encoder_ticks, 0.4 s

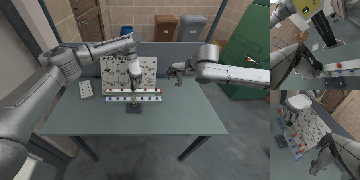R joints 63 73 -65 126 59 -57 48, 620 -222 243, 0 0 -100, 89 46 0, 28, tips 15 20 122, 17 82 123, 6 47 80, -11 43 71. L joints 85 24 -69 64 122 -99 -99, 632 1 211, 0 0 -100, 93 37 0, 17, tips 15 -26 134, 16 -72 135, 7 -47 79, -11 -43 70. Torso joints 779. Base. Head -1 45. Camera 139 -3 660, 71 -1 -71, -1 -100 0
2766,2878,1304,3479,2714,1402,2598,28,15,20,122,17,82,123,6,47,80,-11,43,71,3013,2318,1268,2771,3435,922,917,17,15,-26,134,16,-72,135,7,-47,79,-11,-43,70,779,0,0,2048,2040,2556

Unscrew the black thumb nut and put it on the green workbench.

2761,2876,1302,3479,2707,1404,2599,28,14,20,122,16,81,124,6,47,80,-11,44,72,2979,2457,1239,2984,3416,1239,1323,1,16,-43,130,18,-55,130,7,-47,73,-11,-43,65,783,0,0,2048,2040,2555
